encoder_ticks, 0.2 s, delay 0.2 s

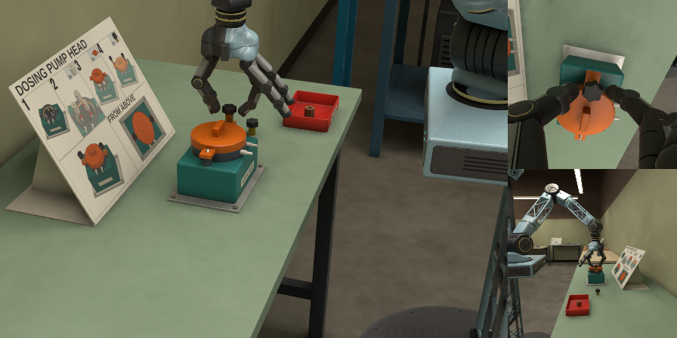R joints -59 37 -67 124 46 50 141, 572 53 152, 0 0 -100, -100 -5 0, 36, tips 0 -31 176, 30 120 160, 0 29 178, -30 120 161. Torso joints 497. Camera 248 1566 856, 15 -86 -48, -98 -19 3
1375,2470,1290,3462,2577,2612,3648,36,0,-31,176,30,120,160,0,29,178,-30,120,161,497

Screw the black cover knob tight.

1455,2390,1413,3461,2463,2548,3228,36,0,-31,176,30,125,157,0,29,178,-30,124,157,496
